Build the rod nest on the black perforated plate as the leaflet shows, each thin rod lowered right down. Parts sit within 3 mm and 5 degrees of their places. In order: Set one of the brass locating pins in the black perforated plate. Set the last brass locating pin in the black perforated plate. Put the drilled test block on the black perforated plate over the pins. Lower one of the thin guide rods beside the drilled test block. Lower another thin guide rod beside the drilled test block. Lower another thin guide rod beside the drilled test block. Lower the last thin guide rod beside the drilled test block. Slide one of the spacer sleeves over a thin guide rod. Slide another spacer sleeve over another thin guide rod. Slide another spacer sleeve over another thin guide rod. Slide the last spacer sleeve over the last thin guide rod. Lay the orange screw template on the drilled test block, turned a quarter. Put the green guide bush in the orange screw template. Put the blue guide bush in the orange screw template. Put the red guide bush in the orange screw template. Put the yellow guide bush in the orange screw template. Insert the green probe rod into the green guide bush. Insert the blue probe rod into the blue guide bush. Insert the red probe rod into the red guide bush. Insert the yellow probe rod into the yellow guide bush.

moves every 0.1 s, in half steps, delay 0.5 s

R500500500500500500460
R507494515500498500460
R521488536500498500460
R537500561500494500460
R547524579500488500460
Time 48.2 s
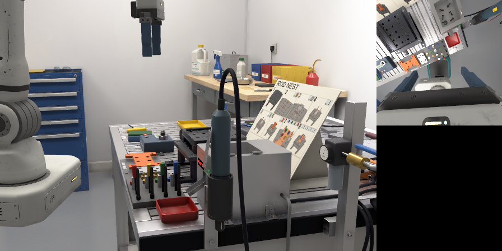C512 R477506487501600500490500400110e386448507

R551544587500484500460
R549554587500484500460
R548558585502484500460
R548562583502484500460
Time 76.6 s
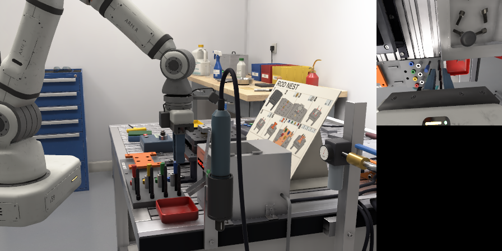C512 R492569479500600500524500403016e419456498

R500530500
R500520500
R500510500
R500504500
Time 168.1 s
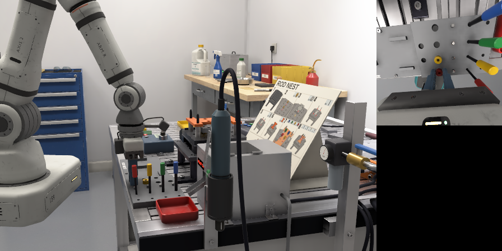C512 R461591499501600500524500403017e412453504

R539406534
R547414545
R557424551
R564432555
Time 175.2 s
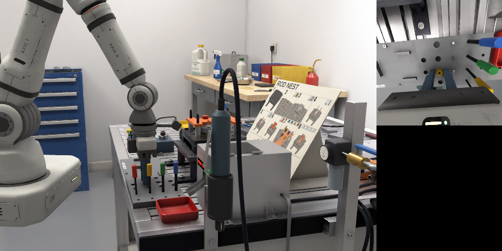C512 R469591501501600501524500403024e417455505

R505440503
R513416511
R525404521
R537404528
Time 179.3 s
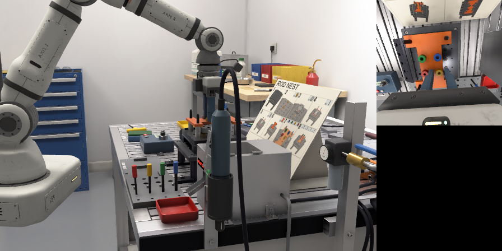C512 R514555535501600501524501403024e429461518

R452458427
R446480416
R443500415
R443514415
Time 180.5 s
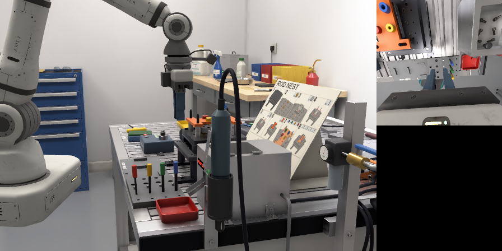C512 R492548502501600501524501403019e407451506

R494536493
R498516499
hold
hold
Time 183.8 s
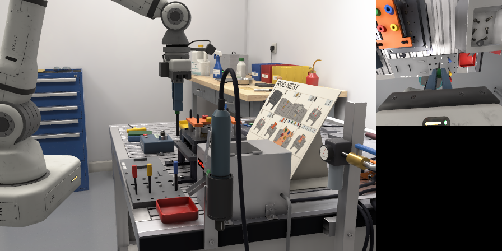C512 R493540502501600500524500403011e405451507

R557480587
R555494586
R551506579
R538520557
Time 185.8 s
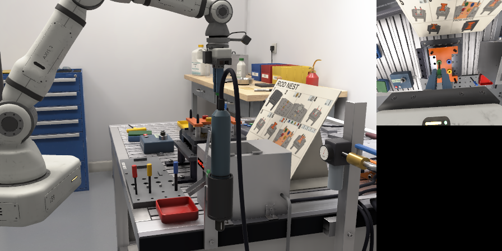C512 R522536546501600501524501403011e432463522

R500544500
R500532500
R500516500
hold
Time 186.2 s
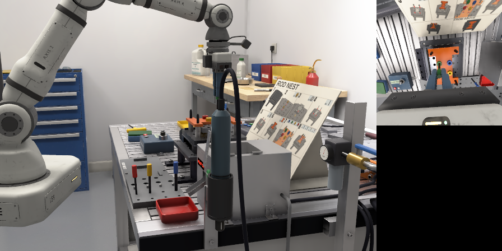C512 R522540546501600501524501403011e433463522

hold
R498502499500500500510
R498502499500500500508
hold
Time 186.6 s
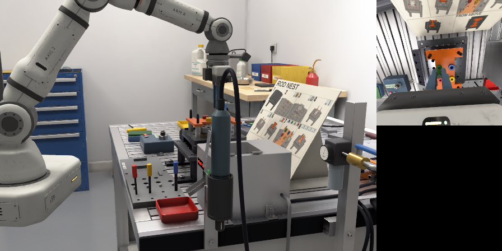C512 R522549546501600501524501403011e435465522

hold
R500484500
R500458500
R493434489
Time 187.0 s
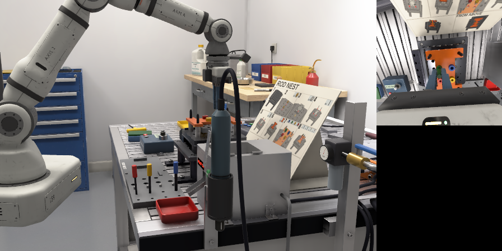C512 R521549546502600501524501403013e434465522

R483424469
R468442442
R457476422
R453508410
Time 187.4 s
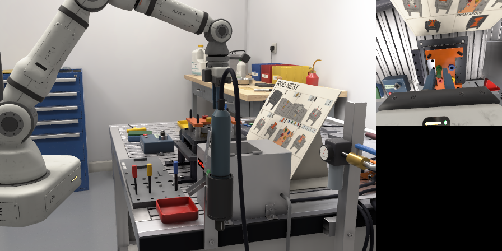C512 R521548546501600501524501403019e434464522

R452526408
R453538412499500502500
R454544414
R454550416
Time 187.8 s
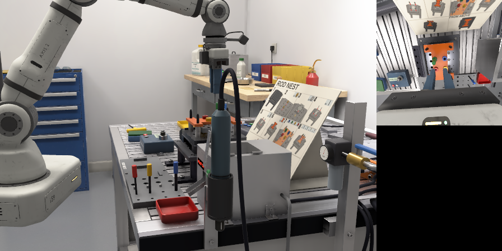C512 R518534539502600501524501403019e428460519

R454552418
R457558422
R460562425
R463566428
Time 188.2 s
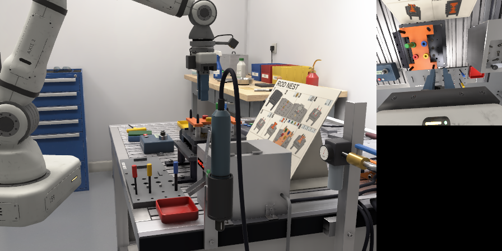C512 R508539520501600501524501403019e418455511

R465570436
R472568451
R485556469
R493536485
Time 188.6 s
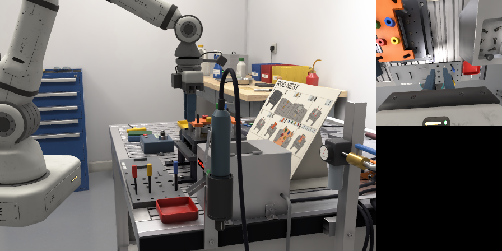C512 R498551503501600501524501403019e413453506

hold
R500502500
hold
hold
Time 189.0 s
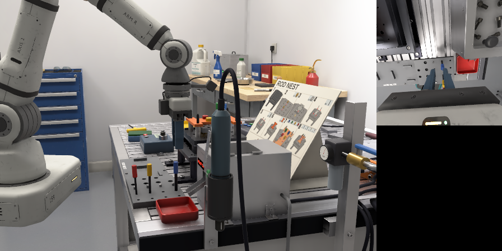C512 R491565489501600501524501403019e415454502

R500512500
R500524500
R500532500
R498530500
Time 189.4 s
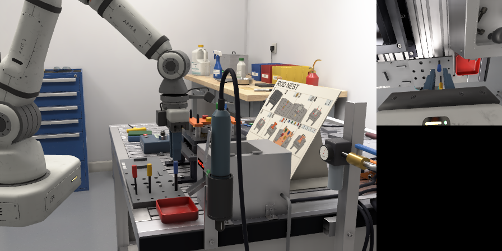C512 R490570487501600501524500403019e417455501

R498520500
R500510500
R500504500
hold
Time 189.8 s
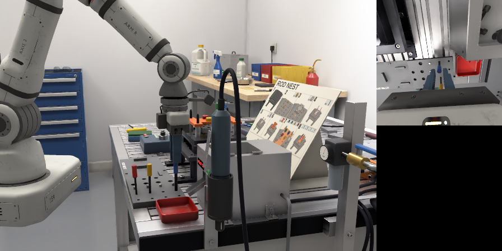C512 R490573487501600500524500403019e419455501

R500500500500500500481
hold
hold
hold
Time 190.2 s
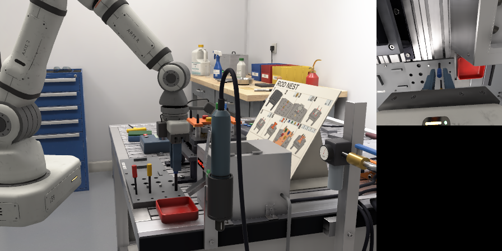C512 R490577487501600500524500403019e421457500

R500494500
R500468500
R501438504
R511416520
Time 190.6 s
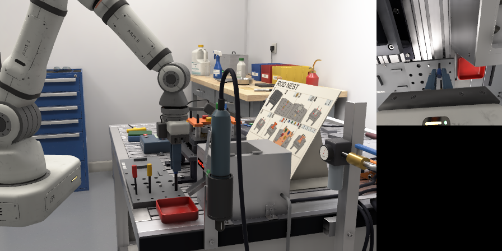C512 R490578487501600500524500403012e422457500

R525408537
R537410553
R543416564
R547422571
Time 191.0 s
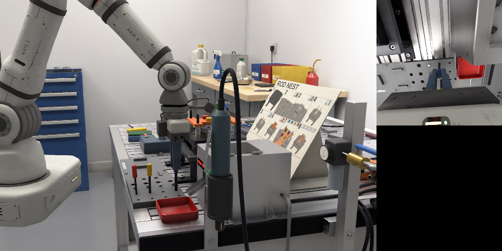C512 R490577488501600501524500403011e420456500

R550428573
R552434574
R553438578
R553442580
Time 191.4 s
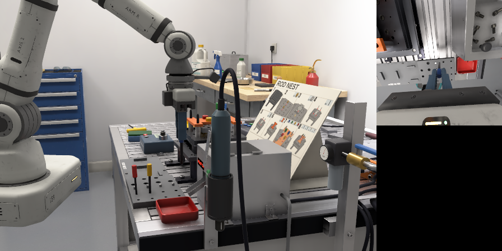C512 R495556495501600500524500403011e413453504

R556446582
R556456584
R556470582
R541494562
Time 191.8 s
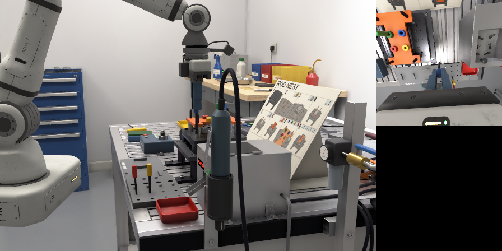C512 R505540510501600500524500403011e416454508

R525516539
R512516516
hold
R500500500
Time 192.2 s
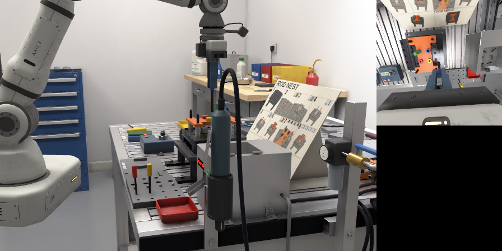C512 R517529528500600500524500403011e426459514

hold
R500502500
R498514499
R498526499
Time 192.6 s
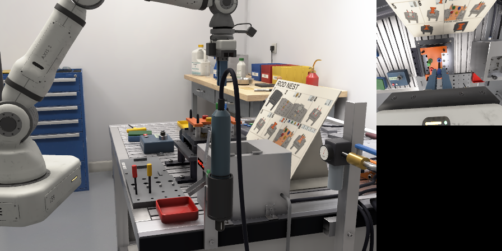C512 R524530537500600501524501403011e433463519

R500526500
R500518500
R500512500
R500510500
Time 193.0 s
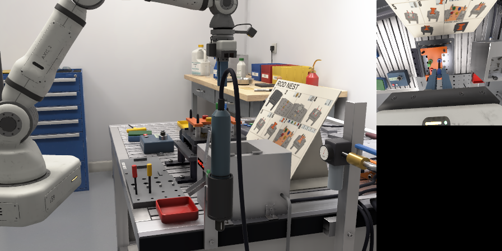C512 R524530537501600501524501403011e433463519

R500512500
R500514500
R500526500
R500540500
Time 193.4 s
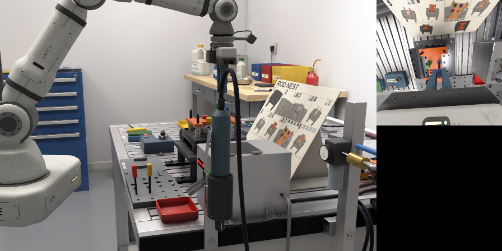C512 R524535537500600501524501403011e433463519

R500548500
R498546500
R498530500
R500514500
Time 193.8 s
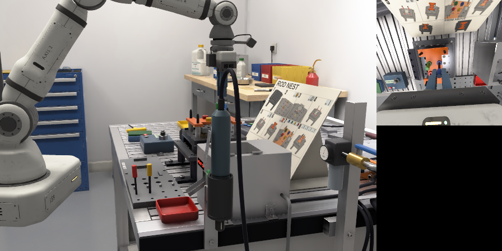C512 R524538537501600501524501403011e434464519

R500504500
hold
hold
R500502500500500500510
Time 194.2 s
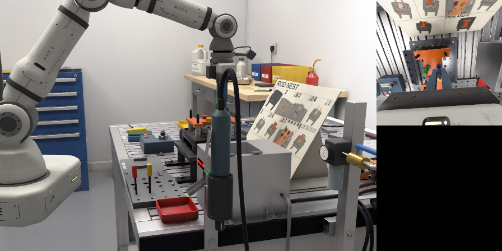C512 R524547537501600501524501403011e435465519

R500502500500500500508
hold
hold
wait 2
R500482498
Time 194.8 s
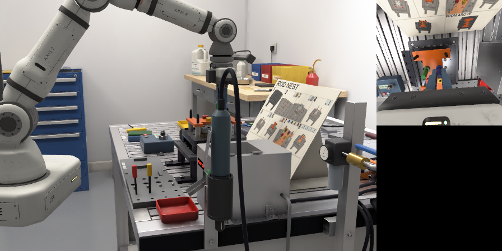C512 R523549537501600501524501403011e436465519

R498454499
R485432487
R466424469
R447438449
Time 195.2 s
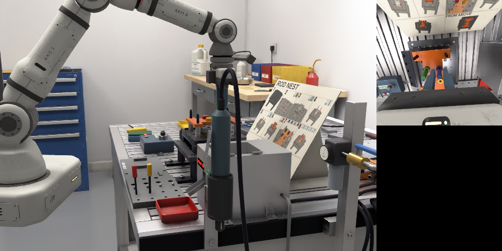C512 R524549537501600501524501403019e436465519

R431466434
R424494429
R422514428
R424526427
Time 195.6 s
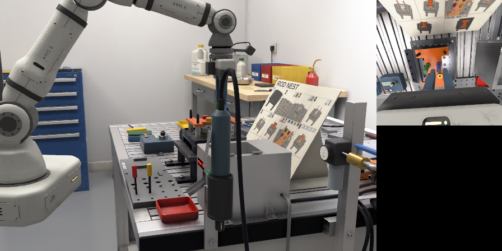C512 R522541536501600501524501403019e433463518

R426532427
R427538431
R429542432
R431548432
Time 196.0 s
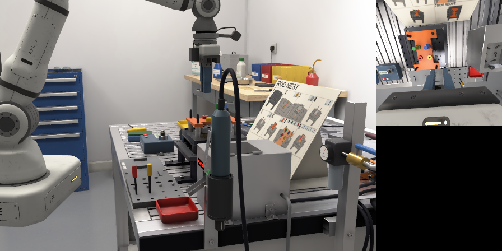C512 R509533523501600501524501403019e418455512

R431552434
R432556438
R435558439
R439564442
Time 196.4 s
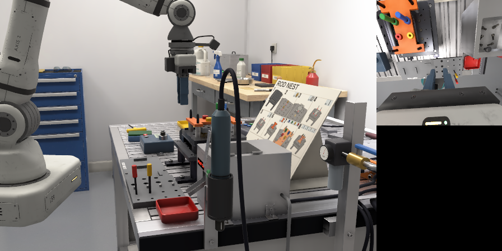C512 R493540508501600501524501403019e404450508

R444568445
R455566457
R473554473
R487536489
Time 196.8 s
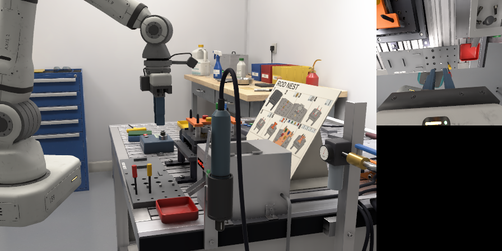C512 R480549496501600501524501403019e396449505

R495516497
hold
hold
hold
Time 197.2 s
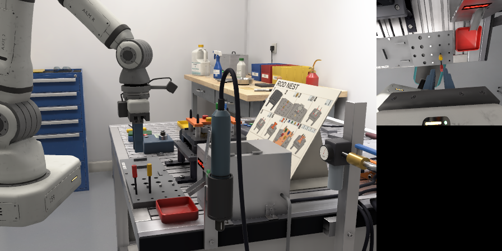C512 R466565483501600501524501403019e396449503

hold
R500512500
R500526500
R502532500
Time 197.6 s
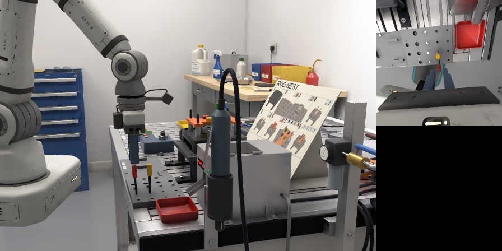C512 R464570481501600500524500403019e398449502

R500530500
R500520500
R500512500
hold
hold
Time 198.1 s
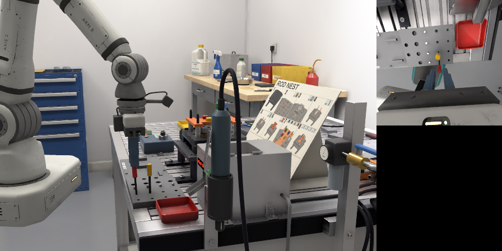C512 R464573481501600500524500403019e400450502

R500498500500500500481
hold
hold
hold
